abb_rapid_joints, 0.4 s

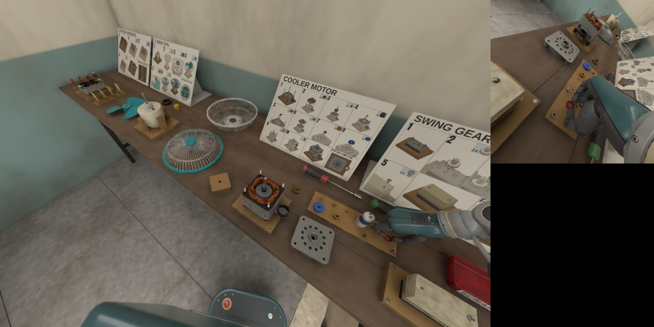R joints 78 93 -99 103 126 -58 -83, 374 -368 33, 0 1 -100, 25 97 1, 6, tips 18 31 107, 18 61 108, 6 44 65, -10 41 59, -21 41 52. Torso joints 648. Base. Camera 128 10 565, 63 14 -76, 20 -98 0
MoveAbsJ [77.6,92.7,-98.7,102.6,125.8,-58.4,-83.0], vmax, fine, tool0;
g_MoveTo 5.9;
Set_thumb [17.7,31.3,106.7];
Set_index [18.0,60.7,107.7];
Set_middle [6.5,43.8,65.4];
Set_ring [-9.7,40.9,58.6];
Set_little [-21.1,40.8,52.5];
Set_torso [647.7];
Set_base [0.0,0.0,0.0];

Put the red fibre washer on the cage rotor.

MoveAbsJ [81.4,97.1,-89.9,118.1,117.4,-57.1,-67.7], vmax, fine, tool0;
g_MoveTo 0.0;
Set_thumb [17.6,33.0,105.0];
Set_index [18.3,56.2,105.7];
Set_middle [6.5,44.3,64.3];
Set_ring [-9.7,41.6,58.0];
Set_little [-20.7,40.5,52.9];
